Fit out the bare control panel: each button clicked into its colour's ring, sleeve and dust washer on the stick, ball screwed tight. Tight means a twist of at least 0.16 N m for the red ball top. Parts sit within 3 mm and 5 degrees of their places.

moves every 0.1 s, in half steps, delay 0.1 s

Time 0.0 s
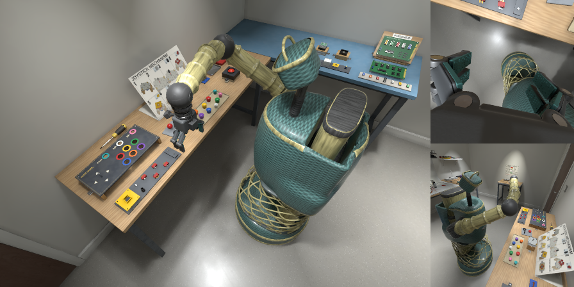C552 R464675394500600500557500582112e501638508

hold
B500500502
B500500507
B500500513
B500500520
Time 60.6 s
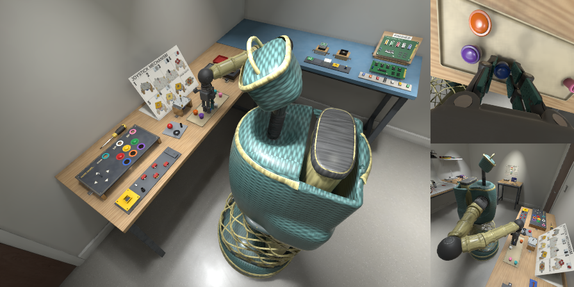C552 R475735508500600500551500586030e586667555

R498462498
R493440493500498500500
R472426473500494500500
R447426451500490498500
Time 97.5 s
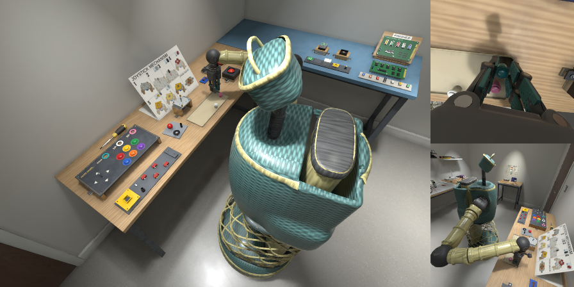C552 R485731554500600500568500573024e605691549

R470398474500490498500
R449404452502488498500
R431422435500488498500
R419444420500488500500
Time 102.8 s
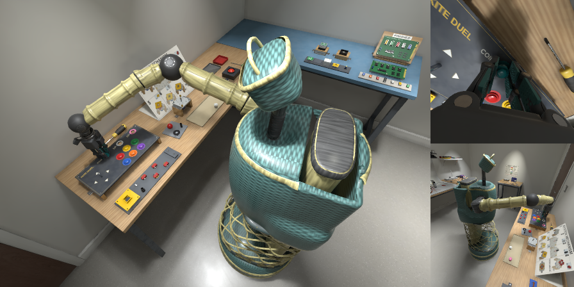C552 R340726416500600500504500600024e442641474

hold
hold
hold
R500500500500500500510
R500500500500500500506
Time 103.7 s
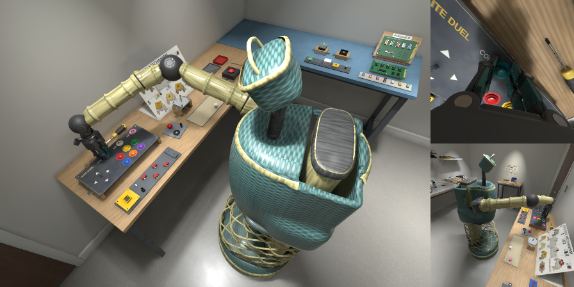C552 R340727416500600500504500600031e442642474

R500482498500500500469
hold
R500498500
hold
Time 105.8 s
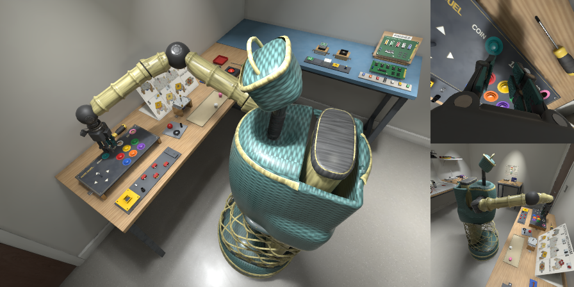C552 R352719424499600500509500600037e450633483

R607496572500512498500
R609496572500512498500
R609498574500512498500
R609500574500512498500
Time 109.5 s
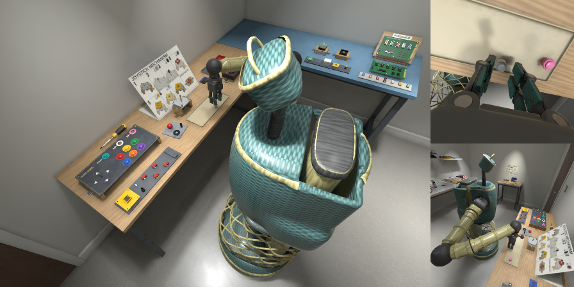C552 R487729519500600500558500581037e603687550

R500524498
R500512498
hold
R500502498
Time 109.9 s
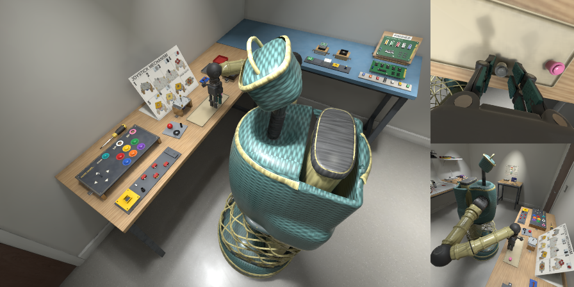C552 R487734519500600500558500581037e604688550

R500500498500500500463
hold
R500498500
hold
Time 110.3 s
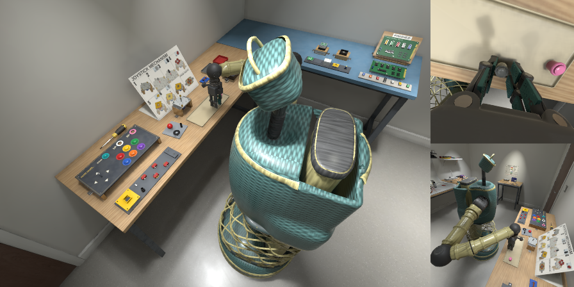C552 R487735519500600500558500581025e604688550

hold
hold
R500494498
R500484498
R498462498
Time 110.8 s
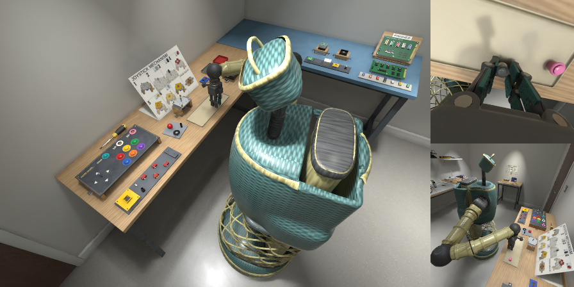C552 R487734519500600500558500581024e604689550

R491440495500498500500
R467426480500492500500
R441428464500490498500
R423446454500490498500
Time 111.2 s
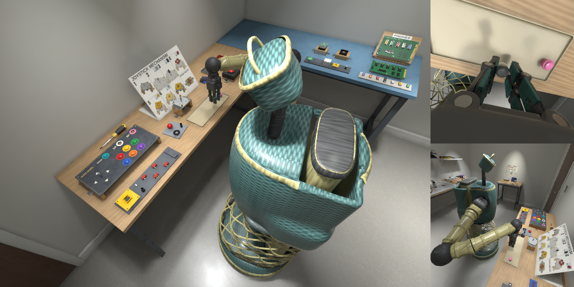C552 R484723517499600500556501583024e599681552

R418466448500490500500
R414478445500488502500
R408488446498488502500
R401494443498488502500
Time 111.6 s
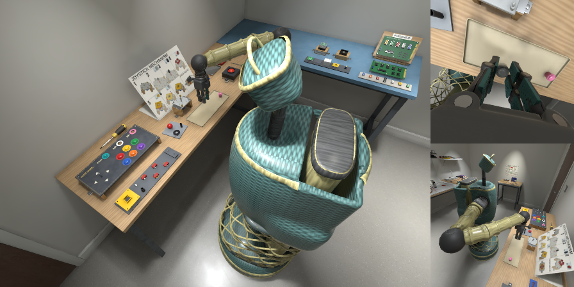C552 R467714507501600501549499587024e578650554

R395496438498488502500
R392498436498488502500
R392500436498488502500
R392502436498488502500
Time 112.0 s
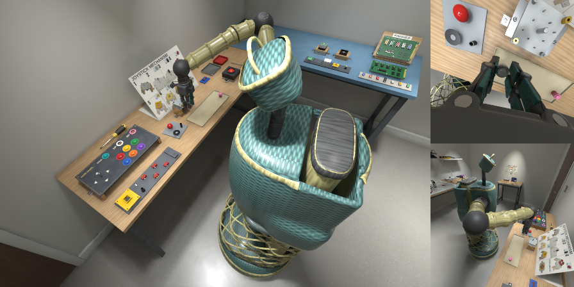C552 R445713493501600500541499591024e549630548

R390502436500486502500
R392500436500486502500
R390500436498488502500
R393502438498488502500
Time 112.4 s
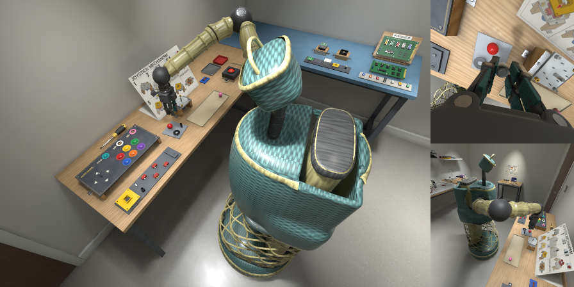C552 R422713479501600500532499595024e521621538

R391502438500488502500
R388500436500488502500
R390500436500486502500
R392502436500486502500
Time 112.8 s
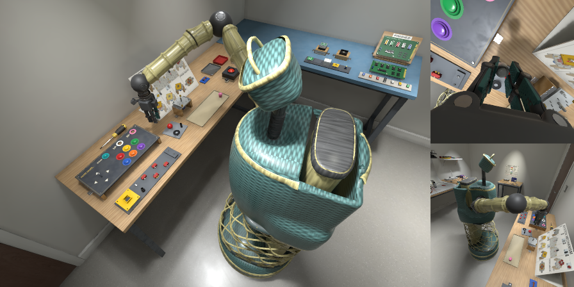C552 R398713465501600500523500597024e496619526

R391502438500488502500
R393504440498488502500
R397506441498488502500
R406508446501490504500
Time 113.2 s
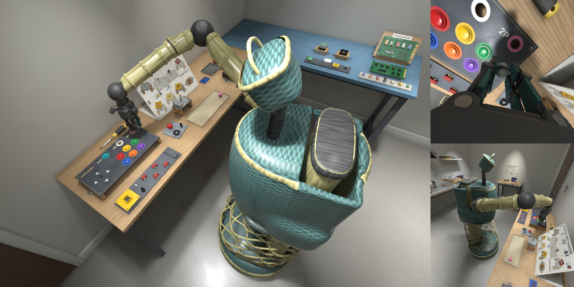C552 R375713450501600500513500599024e475623511

R417512453501490504500
R430514461500492502500
R446520473500494502500
R466524484500496502500
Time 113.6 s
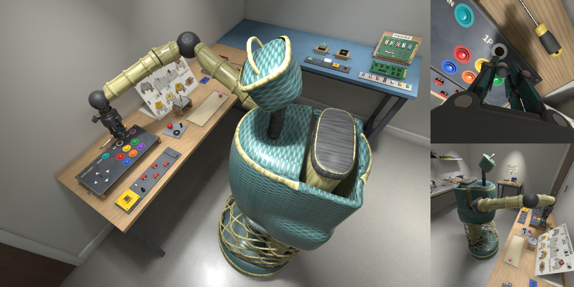C552 R358715439501600500506500600024e460630498

R485524492
R496518499
R500510502
R500504502
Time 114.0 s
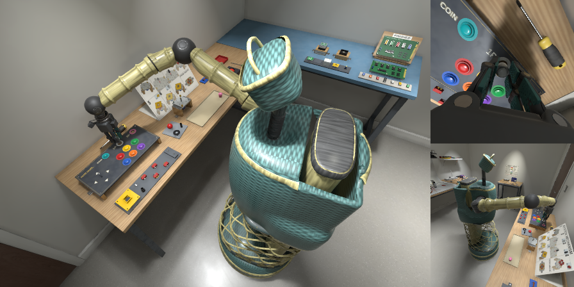C552 R353720437500600500504500600024e456634494

hold
hold
hold
R500502500
R500504500
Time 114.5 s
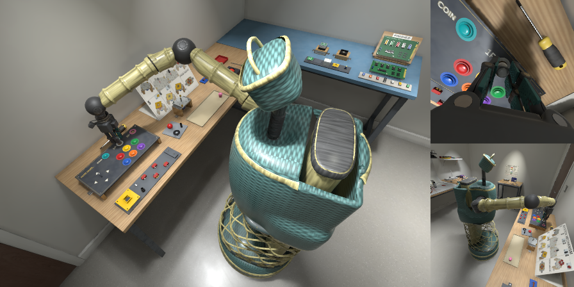C552 R353721437500600500504500600024e456634494

R500508500
R500510498
R502512498
R502512500e497498496
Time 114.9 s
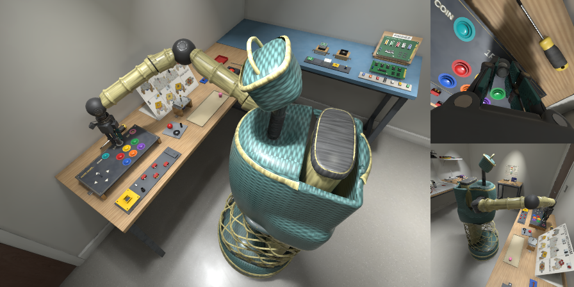C552 R353722437500600500504500600024e455635494

R500510500
R500510500
R500512500
R500512500
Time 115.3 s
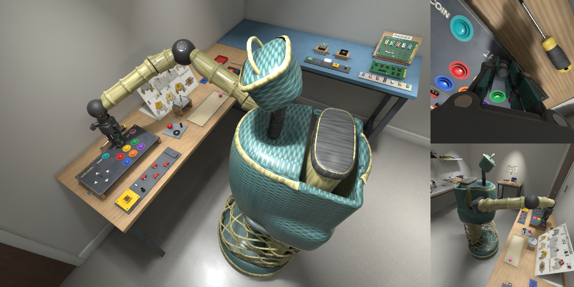C552 R353725437500600500504500600024e455635494

R500510500
R500510500
hold
hold
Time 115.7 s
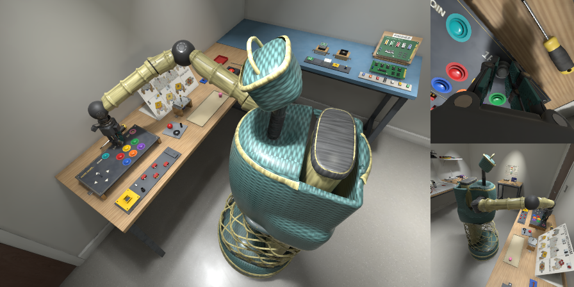C552 R353727437500600500504500600024e455636494

hold
R500500500500500500510
R500500500500500500506
hold
hold
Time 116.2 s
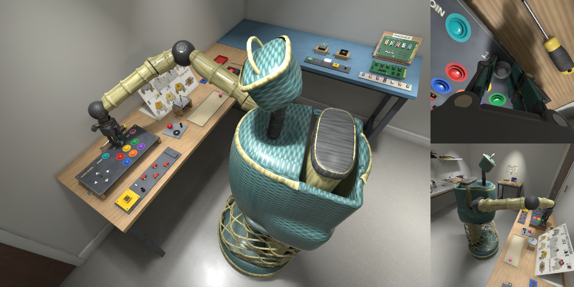C552 R353727437500600500504500600031e455636494

R500498498
R500488498
R500482500500500500470
R500486500
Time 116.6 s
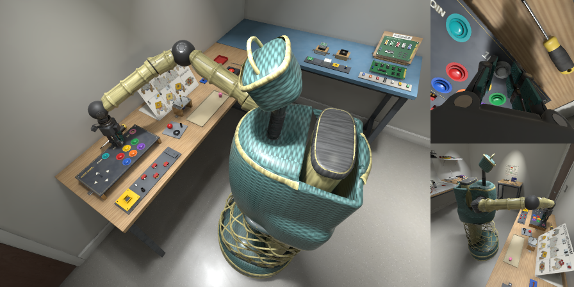C552 R353726437500600500504500600030e455636494

hold
hold
hold
R502506500
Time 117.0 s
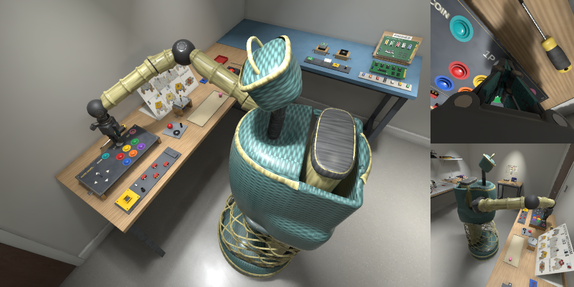C552 R353725437500600500504500600000e455635494

R502516500
R500524500
R500532500
R500538500
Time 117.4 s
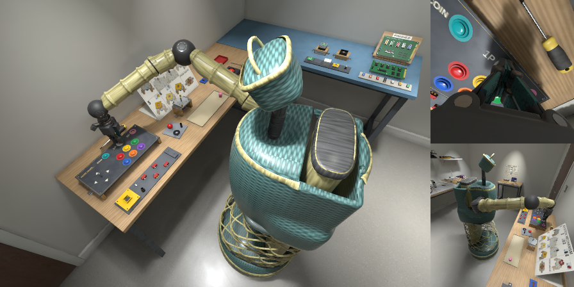C552 R353726437499600500504500600000e455636494

R500544500
hold
hold
R500540500
R500530500502500498531
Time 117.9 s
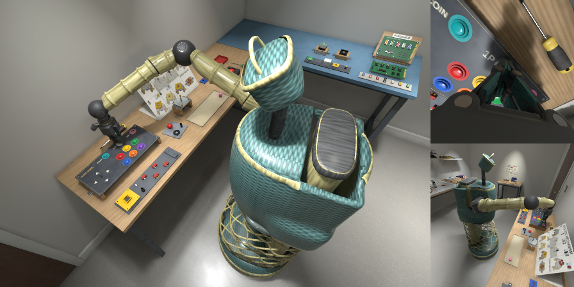C552 R353726437499600500504500600000e455636494

R500504500
R504472503500502498500
R524434515500506500500
R549408534500510502500e555436537
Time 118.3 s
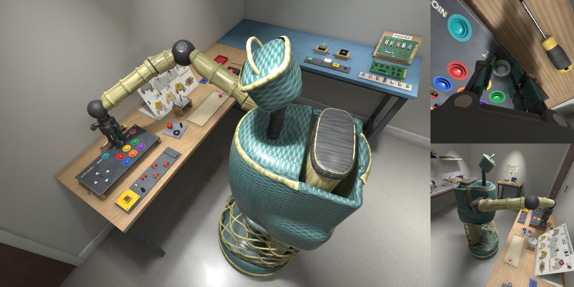C552 R353724437501600500505500600037e455635495

R576424554500512500500e574438557
R590452567500512498500e586454571
R597474574500512498500e593468578
R601482575500514498500e597474576
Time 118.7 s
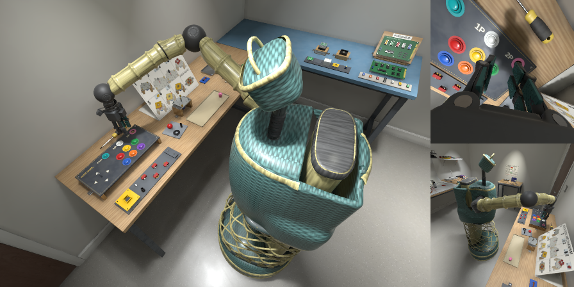C552 R368709448499600500513500599037e470623506

R605492577500514498500e601482575
R603498575500512498500e602490571
R603502577500512498500e604496569
R605500577500514498500
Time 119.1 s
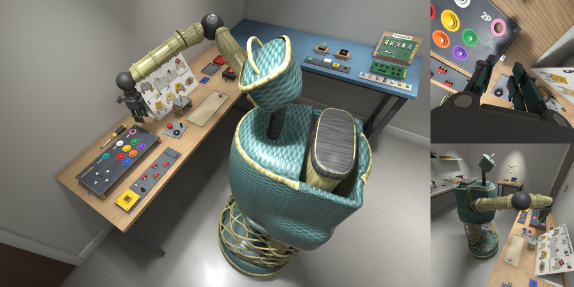C552 R389706465499600500523500597037e492619522

R605500575500514498500
R603500573500512498500
R603500577500512498500
R603500577500512498500
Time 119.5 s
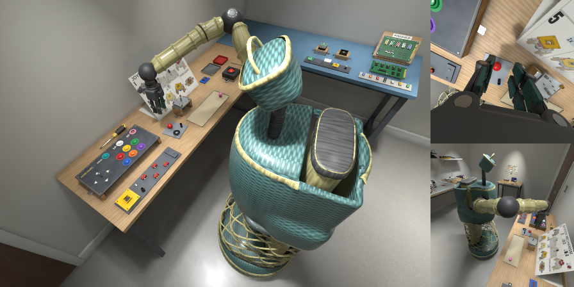C552 R411706481499600500532501595037e516620536

R603502575502514498500
R601502575502514498500
R601500573500512498500
R603500575500512498500
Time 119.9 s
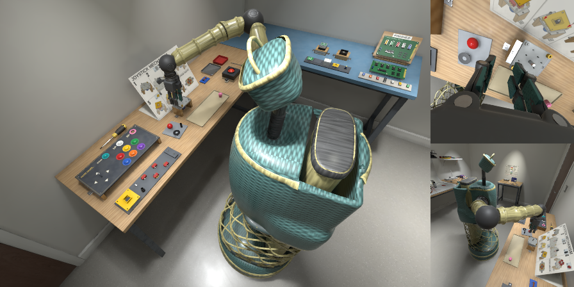C552 R433706498499600500541501591037e543628547

R603502577502514498500
R601502575502514498500
R601502573502512498500
R601502575502512498500
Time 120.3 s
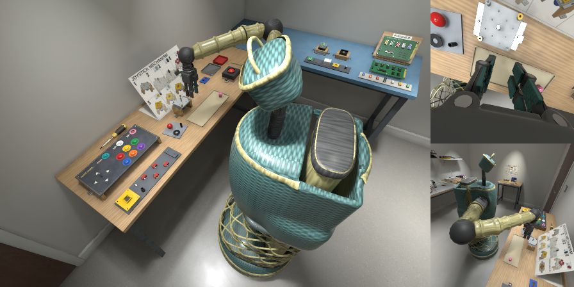C552 R455706515499600500550501587037e571644553

R599506573500512498500
R594512572499512496500
R590522569501512496500
R587532565502512498500e569628475
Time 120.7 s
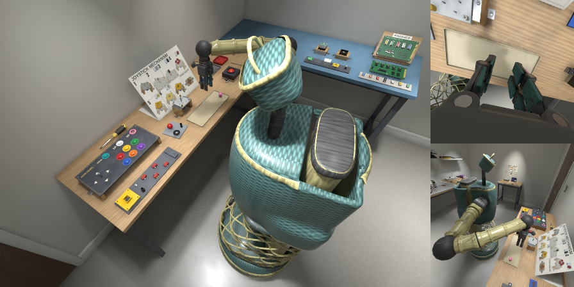C552 R476708531499600499557502582037e594671553

R574542553502512498500e559606472
R556550541502510498500e547576473
R534554526502506498500e536542479
R518548512502506498500e524518487
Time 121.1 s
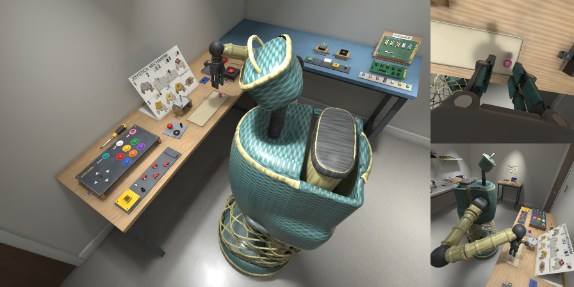C552 R492716544499600499564502577037e608695547

R508536501
R501524496
R499512496
R500506498
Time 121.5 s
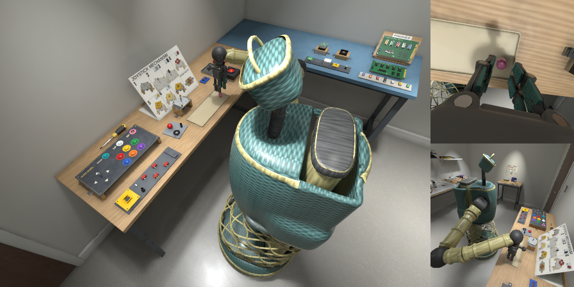C552 R494725545500600499566501575037e611698545

hold
hold
R500502502
hold
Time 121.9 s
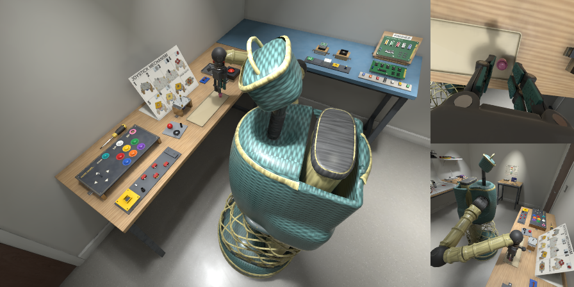C552 R494726545500600500566500575037e612698545

hold
hold
R499498496
R499498496
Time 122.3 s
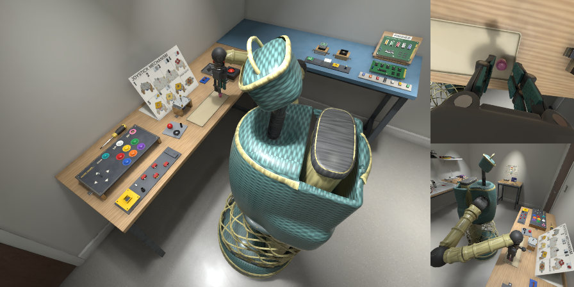C552 R494726545500600500566500575037e612698545

hold
hold
R500512498
R500526498
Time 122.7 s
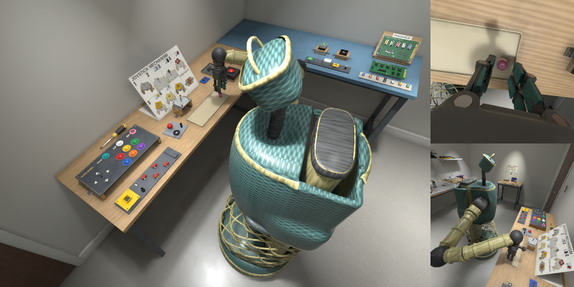C552 R494726545500600500566500575037e612698545

R499536496
R499536496
R500524498
R500512500
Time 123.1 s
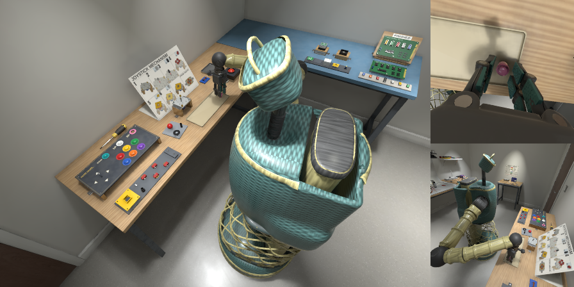C552 R494733545500600500566500575037e613699544

hold
hold
R500500498502500500463
hold
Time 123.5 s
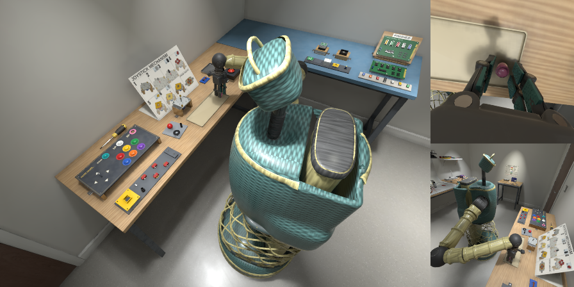C552 R494734545500600500566500575037e613700544

R500498498500500500500
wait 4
R500500500
hold
R500500500
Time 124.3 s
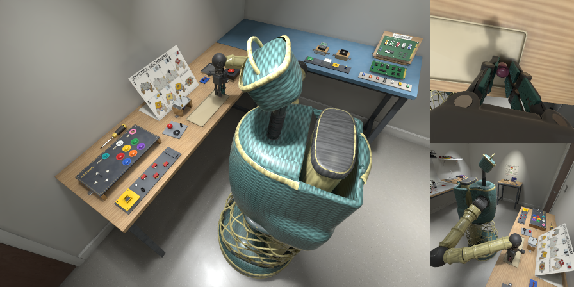C552 R494735545500600500566500575024e613700544

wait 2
R500494498
R500484498
R498462500500498500500
R496438499500496500500
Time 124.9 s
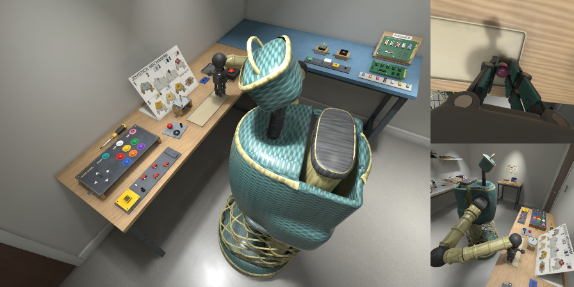C552 R494733545500600500566500575024e613699544

R483412492500494500500
R467398482500490498500
R441404468500486498500
R419422454500486500500
